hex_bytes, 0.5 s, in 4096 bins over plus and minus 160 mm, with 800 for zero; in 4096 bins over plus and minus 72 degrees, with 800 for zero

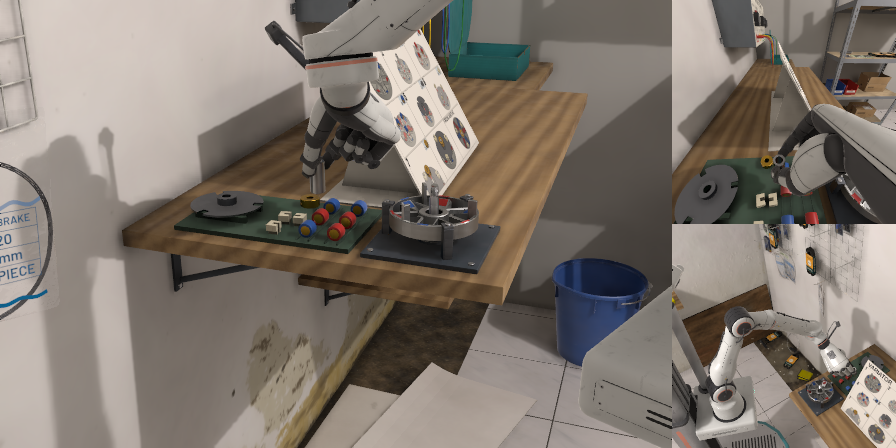R -28 371 1191, -41 83 38, 65 -3 76, 7, tips 21 45 177, 22 84 178, 9 62 96, -14 57 85, -30 58 77. Base. Camera 473, 0 37 93, 100 1 0

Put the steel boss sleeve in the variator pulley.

3EF9402DB7C57FC861FFF8008008008008008008028117BF8018187D87FA80D7DF800800800
